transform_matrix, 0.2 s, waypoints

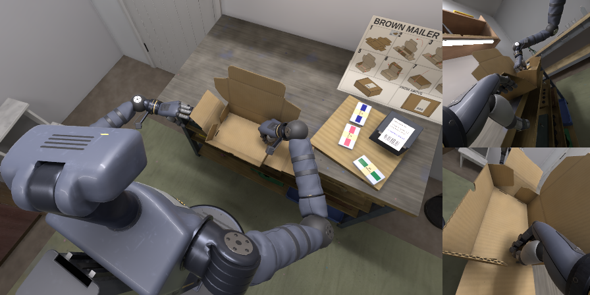R 528 -116 820, 0 0 -100, 32 95 0, 0, tips 10 40 124, 20 43 123, 4 53 125, -13 53 122, -28 52 109. L 446 212 845, 19 -60 -78, -24 74 -63, 80, tips 15 1 124, 21 -94 126, 4 -95 125, -13 -95 122, -27 -95 107. Base. Camera 94 -258 1722, 32 29 -90, 49 -86 -11
right matrix: -0.946 0.323 0.001 0.528 0.323 0.946 -0.002 -0.116 -0.002 -0.002 -1.000 0.820; gripper: 0.000; thumb: 0.010 0.040 0.124; index: 0.020 0.043 0.123; middle: 0.004 0.053 0.125; ring: -0.013 0.053 0.122; little: -0.028 0.052 0.109
left matrix: -0.953 -0.236 0.190 0.446 -0.303 0.738 -0.602 0.212 0.002 -0.631 -0.775 0.845; gripper: 0.080; thumb: 0.015 0.001 0.124; index: 0.021 -0.094 0.126; middle: 0.004 -0.095 0.125; ring: -0.013 -0.095 0.122; little: -0.027 -0.095 0.107
base: 0.000 0.000 0.000

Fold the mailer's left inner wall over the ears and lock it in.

right matrix: -0.945 0.326 0.000 0.527 0.326 0.945 -0.001 -0.115 0.000 -0.001 -1.000 0.819; thumb: 0.016 0.055 0.118; index: 0.020 0.040 0.121; middle: 0.005 0.048 0.124; ring: -0.012 0.051 0.121
left matrix: -0.953 -0.237 0.190 0.444 -0.304 0.739 -0.601 0.212 0.002 -0.631 -0.776 0.846; gripper: 0.081; middle: 0.003 -0.095 0.125; little: -0.027 -0.096 0.107
